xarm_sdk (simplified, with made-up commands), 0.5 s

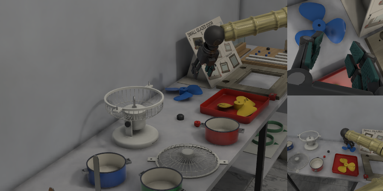R 686 -635 133, 30 -42 -86, -80 -59 1, 56. Camera 294 1286 822, 31 -87 -38, -95 -32 -2
arm.set_servo_cartesian([686.1, -635.3, 132.9, 179.0, -31.2, -53.0])
arm.set_gripper_position(427)

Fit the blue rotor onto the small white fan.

arm.set_servo_cartesian([766.7, -669.6, 109.8, 179.8, -32.7, -61.9])
